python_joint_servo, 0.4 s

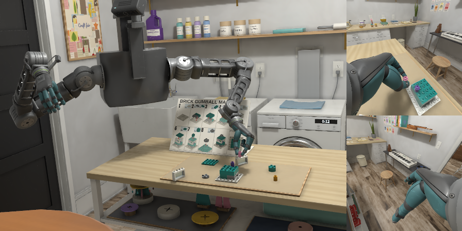R joints -12 60 52 135 83 -94 48, 380 -382 393, 11 41 -91, 97 -26 0, 96, tips 15 -12 123, 21 106 124, 4 106 125, -13 107 122. L joints 50 86 -83 126 15 -41 125, 478 335 109, 31 -43 -85, -81 -58 0, 3, tips 15 -34 124, 16 -59 125, 7 -45 65, -10 -41 57. Torso joints 438. Base. Camera 1935 -416 645, -93 29 -21, 31 95 -7
right.servo_j([-0.214, 1.050, 0.900, 2.364, 1.441, -1.632, 0.842])
right.gripper.move(0.096)
right.move_thumb(0.015, -0.012, 0.123)
right.move_index(0.021, 0.106, 0.124)
right.move_middle(0.004, 0.106, 0.125)
right.move_ring(-0.013, 0.107, 0.122)
left.servo_j([0.878, 1.509, -1.450, 2.206, 0.260, -0.720, 2.180])
left.gripper.move(0.003)
left.move_thumb(0.015, -0.034, 0.124)
left.move_index(0.016, -0.059, 0.125)
left.move_middle(0.007, -0.045, 0.065)
left.move_ring(-0.010, -0.041, 0.057)
torso.move(0.438)
base.move(0.000, 0.000, 0.000)

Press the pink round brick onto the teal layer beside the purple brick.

right.servo_j([-0.213, 1.051, 0.901, 2.364, 1.442, -1.633, 0.843])
left.servo_j([1.001, 1.232, -1.536, 2.177, 0.237, -1.087, 2.336])
left.gripper.move(0.000)
left.move_thumb(0.016, -0.046, 0.120)
left.move_index(0.018, -0.046, 0.121)
left.move_middle(0.007, -0.046, 0.063)
left.move_ring(-0.010, -0.042, 0.056)
